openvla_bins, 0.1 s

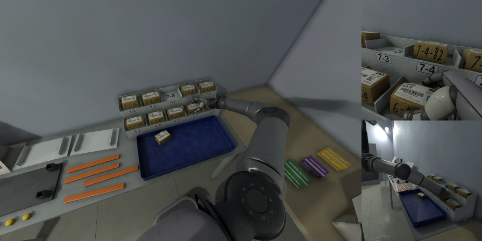R 85 -86 792, -69 53 49, -26 -82 52, 46, tips 12 9 105, 18 68 105, 3 67 106, -10 68 102. Base. Head -29 52. Camera 686, 0 -61 -79

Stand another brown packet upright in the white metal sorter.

128 128 128 128 128 128 158 128 127 128 128 129 128 128 129 128 128 129 128 128 128 128 128 128
